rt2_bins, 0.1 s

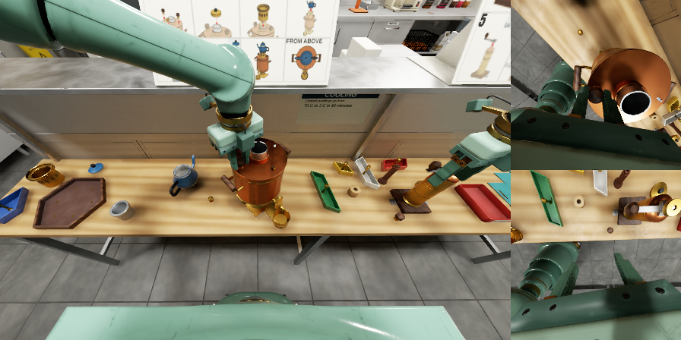R 378 -451 281, -2 -1 -100, 20 -98 0, 66. L 438 39 270, -1 0 -100, 60 -80 0, 25. Base. Head 0 52. Camera 147 -1 602, 62 0 -78, 0 -100 0

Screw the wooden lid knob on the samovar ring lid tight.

0 128 128 128 128 128 128 101 128 128 128 126 128 86 255 128 128 128 128 128
